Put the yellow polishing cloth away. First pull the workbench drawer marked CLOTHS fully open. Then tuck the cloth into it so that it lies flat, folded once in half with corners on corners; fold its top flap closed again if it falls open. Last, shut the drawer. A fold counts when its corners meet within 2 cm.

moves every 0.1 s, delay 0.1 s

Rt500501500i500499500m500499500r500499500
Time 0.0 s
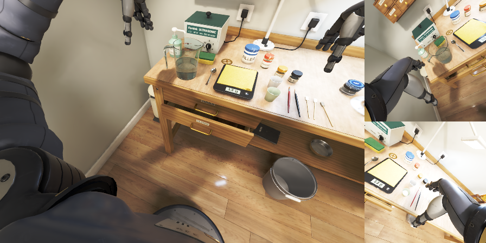C552 R591545342500600500540500591096t515488623i521606624m504606625r487607622l472604602e623533260 L467546376500600500460500409096t515512623i521394624m504394625r487393622l472396602e399545326

R497503499501500500500t500509501i500491501m500491500r500491500l500493504
R492509498502500499500t500511501i500487501m500488500r500488500l500491505
R483519496504500498500t500515501i500486501m500488500r500488500l501491504
R473528494507500497500t500513500i500488500m500488500r500488500l501490504
R466536493508500496500t500512500i500489500m500488500r500488500l500492503
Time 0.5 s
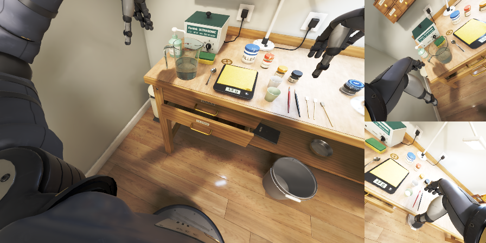C552 R584553341503600506540493591071t515504624i521589626m504592625r488592622l473593608e624537260 L467546376500600500460500409096t515512623i521394624m504394625r487393622l472396602e399545326

R464539492509500496500t500513500i500489500m500488500r500488500l500487502
R463540492509500496500t500512500i500488500m500488500r500488500l500488500
R462540492509500496500t500510500i500488500m500488500r500488500l500490499e493515513
R462540493509500496500t500509500i500494500m500488500r500489500l500491499
R463540493509500496500t500503500i500494500m500495500r500495500l500495500
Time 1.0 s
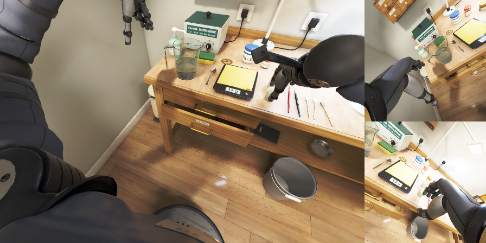C552 R565574338511597523539475588036t515521624i521572626m504572625r488572622l472576609e621546266 L467546376500600500460500409096t515512623i521394624m504394625r487393622l472396602e399545326

R463541495509500496500t500503500m500496500r500497500l500495500
R464542496510500496500t500499500i500498500m500499500
R464542498509500496500t500505499i500497499m500497499
R465542501508500496500t500503500i500500499m500499500r500499500e470525525
R466542503507500497500t500504500i500498500m500499500e467524523
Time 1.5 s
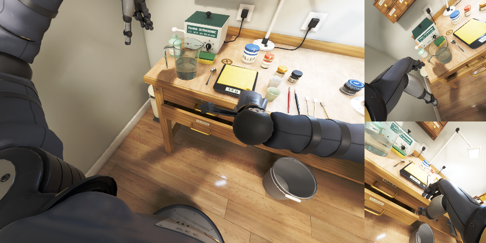C552 R548594336517591537537459583028t515524624i521567625m504568625r488569622l472571609e611558276 L467546376500600500460500409096t515512623i521394624m504394625r487393622l472396602e399545326

R467543505507500497500t500506499i500497500m500498500e466526520
R467543507506499497500t500499500i500501500m500501500
R468543509506499497500t500498500i500502500m500501500
R468543509507500497500e462529511
R468544509507500497500e459527509
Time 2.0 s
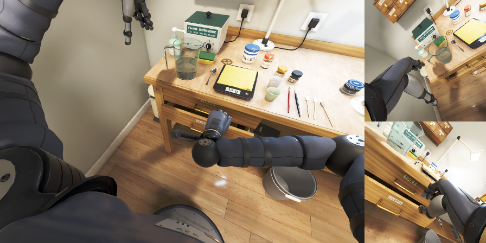C552 R530616340522585548534447578027t515526624i521568625m504568625r488569622l472571609e592572286 L467546376500600500460500409096t515512623i521394624m504394625r487393622l472396602e400545326

R469543510508500497500e461535501
R472543512508500497500e465547489
R478543514506500498500e471550480
R486541517e477545477
R496538520e483537477
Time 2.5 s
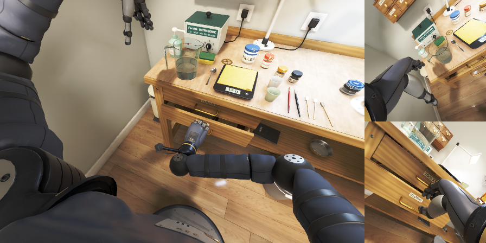C552 R515641349526577559531436570028t515525624i521568625m504568625r488569622l472571609e570598282 L467546376500600500460500409096t515512623i521394624m504394625r487393622l472396602e400545326

R505535523e489529479
R510530522e491521483
R511524518e493515487
R509519515e492512490
R508518514m500499500r500499500l500499500e491510491
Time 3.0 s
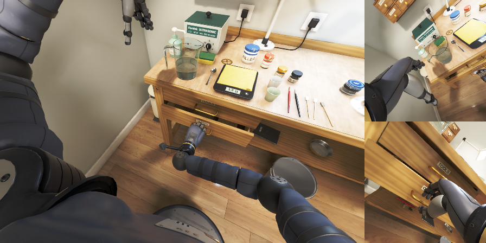C552 R518656359526577558531436570028t515525624i521568625m504568625r488569622l472571609e564608274 L467546376500600500460500409096t515512623i521394624m504394625r487393622l472396602e400545326

R506514511t500504500i500496500m500495500r500495500l500495500e491508492
R504509507r500495500e494506494
R503505504t500504500i500496500m500495500r500495500l500495500e497504497
Rt500504500i500496500m500495500r500495500l500495500
Ri500496500m500495500r500495500l500495500
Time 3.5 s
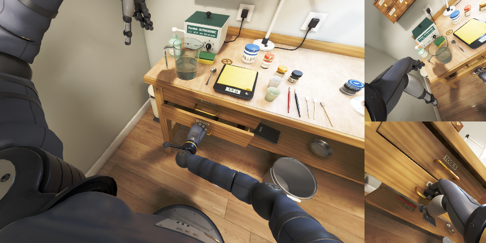C552 R520661362526577559531436570018t515530624i521563625m504562625r488562622l472564609e561611271 L467546376500600500460500409096t515512623i521394624m504394625r487393622l472396602e400545326

Rt500503500i500495500m500495500r500495500l500495500
Rt500503500i500495500m500495500r500495500l500495500
Rt500504500i500495500m500495500r500495500l501500500
Rt500504500i500495500m500495500r500494500l501501500
Rt500504500i500495500m500495500r500495500
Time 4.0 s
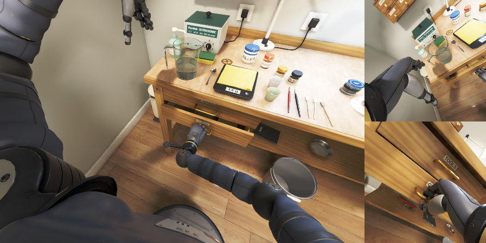C552 R520661362526577559531436570006t515535624i521557625m504555625r488555622l472561609e561611271 L467546376500600500460500409096t515512623i521394624m504394625r487393622l472396602e400545326

Rt500504500i500495500
Rt500504500i500496500
Rt500504500i500499499
R499500499t499504500i500499499
R498500496t500502499i500494498m500499499r500498499
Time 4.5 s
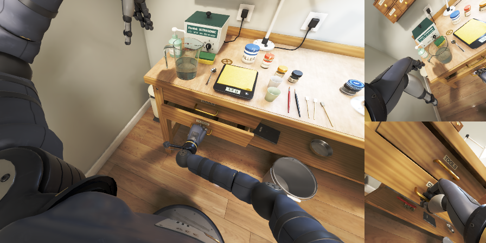C552 R520661362526577558531436570000t515541624i521554626m504551625r487552622l473562609e561611271 L467546376500600500460500409096t515512623i521394624m504394625r487393622l472396602e400545326

R496500492t501510496i499490497m500496498r500497499l500499500e499506493
R493500486t502520491i498484495m500494497r501496498e499511487
R491500480t503521490i498484494m501494497r501496498l500499500
R489501475501500499500t503524488i498481492m501494497l500498500
R487501471i499481491r500499499e497515479
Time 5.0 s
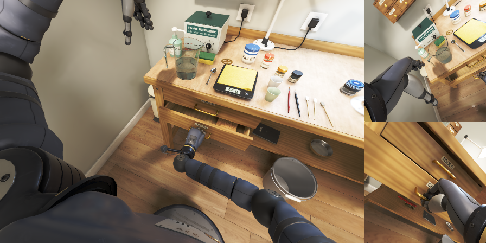C552 R517661355526577559531436570000t515545623i521553626m505548624r488549621l472560609e561615266 L467546376500600500460500409096t515512623i521394624m504394625r487393622l472396602e400545326

R484501463502500499500i498480491m500493497
R479501455502500499500i496482492m500494497l500498500e494519470
R478501451502500499500e492518467
R478501450502500499500i498480491l501498499e489518464
R479501450502500498500l501497499e487517462
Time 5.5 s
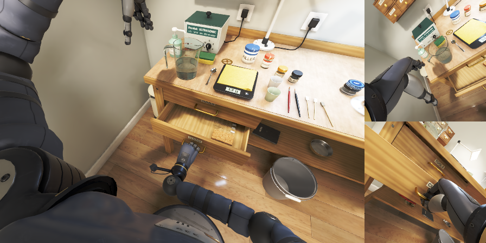C552 R508661335527575561530434568000t515545622i520553626m504547624r488549621l472559610e559623254 L467546376500600500460500409096t515512623i521394624m504394625r487393622l472396602e400545326

R479501450502500498500l501498499e485516458
R478501451502500499500e482513455
R479501451502500499500t503523488r500500501e481510456
R480501453502500499500l500499500e481507457
R481501457502500499500r500498499e484504464
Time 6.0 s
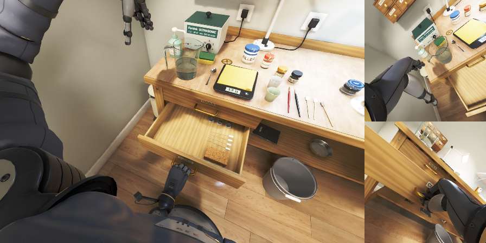C552 R496661307528572564529430566000t515546622i522552626m504547624r488549621l473559609e549631228 L467546376500600500460500409096t515512623i521394624m504394625r487393622l472396602e400545326

R486501467e489502477
R491501479501500499500e492501483
R496501491l501499500e495500489
R499500497
hold
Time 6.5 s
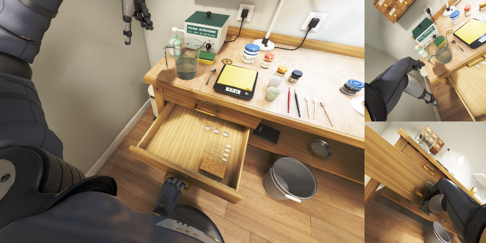C552 R492661297529571565528429565000t515546622i522552626m504547624r488548620l473558609e545632220 L467546376500600500460500409096t515512623i521394624m504394625r487393622l472396602e400545326

hold
R500500498
R499500496
R498500494
R497500493t503522489
R500500500l500498499
hold
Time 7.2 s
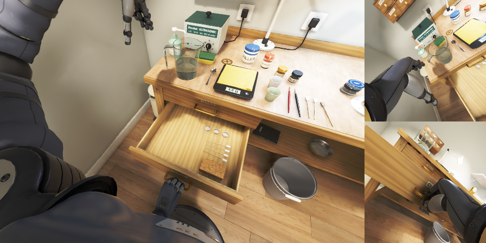C552 R491661296529571565528429565000t515547622i523553626m504547624r488548620l473559610e545632219 L467546376500600500460500409096t515512623i521394624m504394625r487393622l472396602e399545325

hold
Rl501499500
Ri497480491
hold
L501499499
L507499496
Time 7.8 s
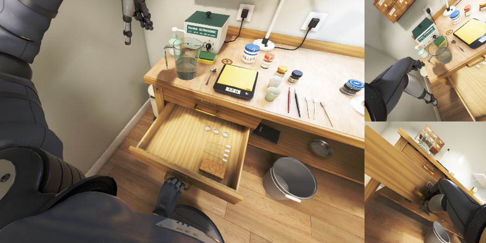C552 R492661297529571565528429565000t515547622i520553626m504546624r488548620l473559609e545632219 L467546376500600500460500409096t515512623i521394624m504394625r487393622l472396602e400545326

L516500492
L530501487
L542501484
Rl500499500 L550505485
L553509488
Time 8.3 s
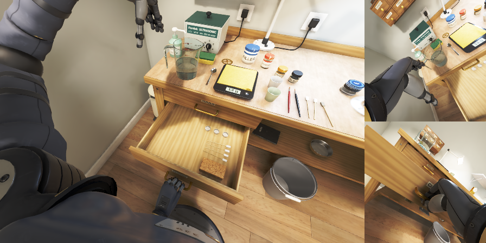C552 R492661297529571565528429565000t515547622i520553626m504546624r488548620l473558609e545632219 L482546371500600500460500409096t515512623i521394624m504394625r487393622l472396602e410544333

L553514492501501500500
Rl500498499 L552516496e536501516
L552518498e537500514
L552519499
Ri499479490 L551520502
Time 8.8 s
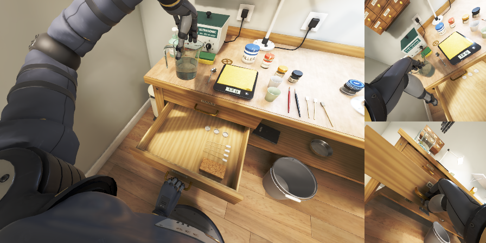C552 R492661297529571565528429565000t515547622i520553626m504546624r488548620l472558609e545632219 L507553368500600501459500409096t515512623i521394624m504394625r487393622l472396602e426544340

L550521506
Rl500499500 L549522511
Ri498480491 L547523515
L544523521
L541524526501501499500
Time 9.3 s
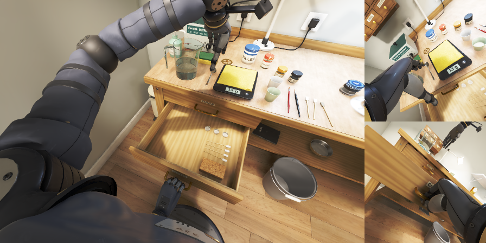C552 R492662297529571565528429565000t515547622i521553626m504546624r488548620l472558609e545632219 L536566374500600500459500409096t515512623i521394624m504394625r487393622l472396602e453548344

L539525529e534505499
L537525531
Rl501498500 L534524530
L530525527
L525524524
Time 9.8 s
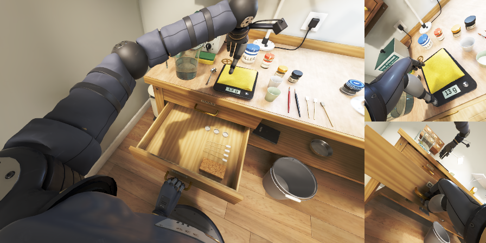C552 R491661297529571565528429565000t515547622i521553626m504546624r488548620l472558609e545632219 L554578388500600500458500409096t515512623i521394624m504394625r487393622l472396602e468551343

L521523520
Rl500498499 L515518514
L508512508
L503505504
hold
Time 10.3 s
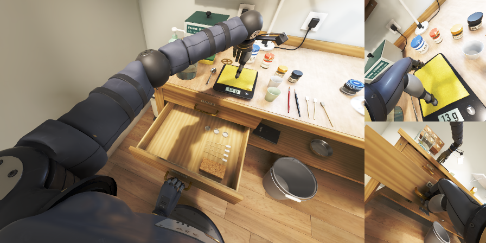C552 R491661297529571565528429565000t515547622i521553626m504546624r488548620l472558609e545632219 L564589397500600501458501409096t515512623i521394624m504394625r487393622l472396602e482554339

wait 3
Ri498479490
Lr500502500
Li501500500m501500500r500520501l501508504
Li502500500r501551487l503537506
Li502500500m502500500r502562458l507561486
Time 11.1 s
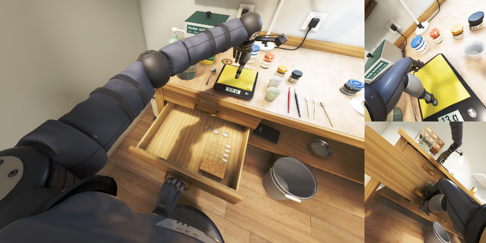C552 R492661297529571565528429565000t515547622i521552626m504546624r488548620l472558609e545632219 L564589397500600501458501409096t515512623i522395624m504394625r488406623l472401605e482554339

Lr502542447l506553460
Lr502515462l505527456
Rt503521489i499480491l500499500 Ll501504474
Rt503520488i499481491 Ll500500491
Ri499480491 L500501500r500500498
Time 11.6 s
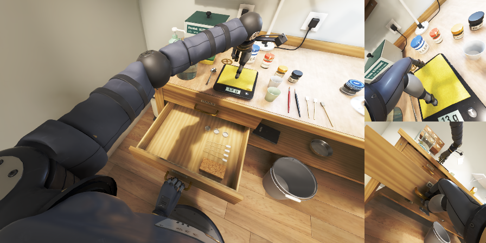C552 R491661297529571565528429565000t514547622i520553626m504546624r488548620l472558609e545632219 L564589397500600501458501409096t515512623i523394624m506394625r490460569l479461564e482554339

L500508500r500500498l500500498
Rl500498499 L500516499r500500498l500500498
Rt503521490 L500518499r500500498
Rt504521490i498479491 L500512499501500500500l500500498
Rl500499500 L500502499
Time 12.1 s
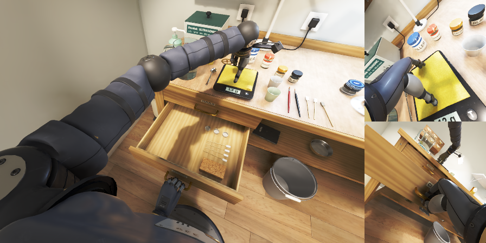C552 R492661297529571565528429565000t515546621i521552626m504546623r488547620l472558609e545632219 L564595397500600501458501409096t515512623i523394624m506394625r490460567l479461561e481557338

Ri498479490
Rt503522489 L500499500
L500502500
Rl500498500 L500503499
L500503499
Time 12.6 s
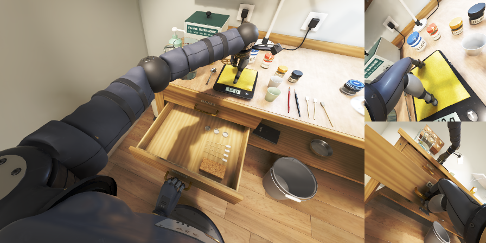C552 R492661297529571565528429565000t515547622i521552626m504546623r488547620l472558609e545632219 L564596397500600502458502409096t515512623i523394624m506394625r490460566l479461560e481558339

hold
L500501500
Rl501497499
hold
hold
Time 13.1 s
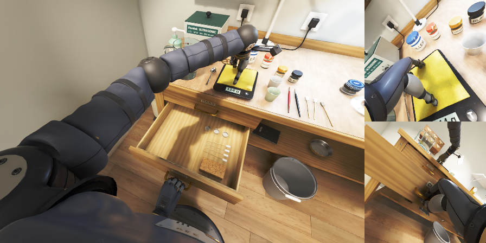C552 R492661297529571565528429565000t515547622i521552626m504546623r488547620l472557610e545632219 L564597397500600502458502409096t515513623i523394624m506394625r490460566l479461560e481558339

L500501499
L500502499
L499503500
hold
L500503500
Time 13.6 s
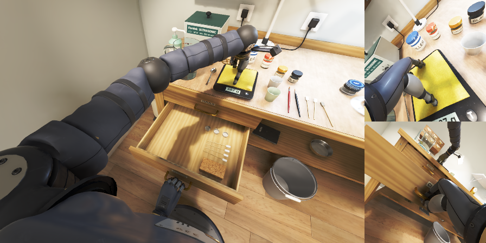C552 R492661297529571565528429565000t515547622i521552626m504546623r488547620l472557610e545632219 L564597397501600502458502409096t515513623i523394624m506394625r490460566l479461560e481558339

L500504500t500499500
hold
hold
hold
hold
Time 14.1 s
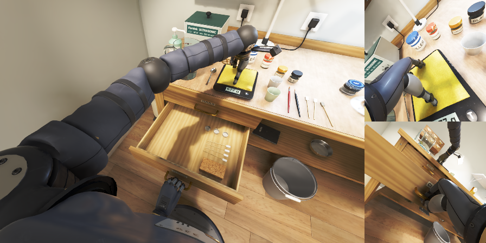C552 R492661297529571565528429565000t515547622i521552626m504546623r488547620l472557610e545632220 L564597397501600502458502409096t515512623i523394624m506394625r490460566l479461560e481558339

Lt500489501i501511501m500508500
L499504499t500485502i501515501m500512500
L499504498i500513500m500513500
Li500512500m500513500
L499505500t501490499i500512500m500512500
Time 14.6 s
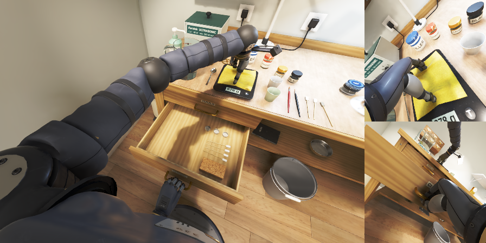C552 R492661297529571565528429565000t515547622i521552626m504546623r488547620l472557610e545632220 L564597396500600501458502409081t514504624i524410625m506406625r490460566l479461560e481558339

L499505500t501488500i500513500m500512500
L499505499t501486500i500512500m500512500
L499505499t501485500i500512500m500512500
L499505500t501486501i500512500m500512500
L499505500t501486501i500512500m500512500
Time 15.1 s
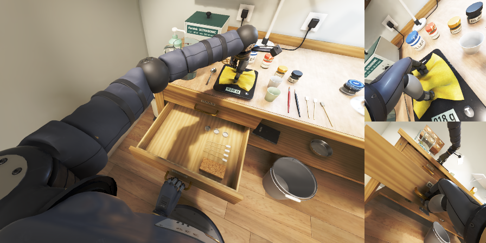C552 R492661297529571565528429565000t515547622i521552626m504546623r488547620l472557610e545632220 L564597396500600501458501409050t514492624i524428625m506425625r490460566l479461560e480558339

L499505499t501488500i500511500m500512500
Lt501488500i500506500m500511500
L499505500t501488500i500504500m500505500
L499505499t501488500m500504500
Lt501487500
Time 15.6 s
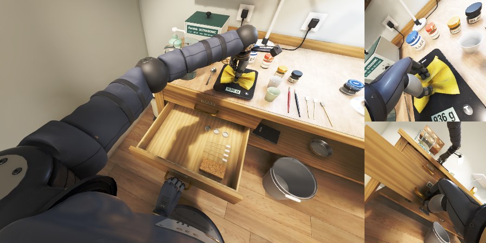C552 R492661297529571565528429565000t515547622i521552626m504546623r488547620l472557610e545632220 L564596395501600501458501409024t514479625i524440626m506439625r490460566l479461560e480559339

L499505499t501497499i500503499
Lt501494499i499506499m500504499r500499499l500499499
L499505500t501490497i499508498m500507498r500500497l501500497
L499505499t501489497i499507498l501500497
L499504499i499505498m500505498r500500497l501500497
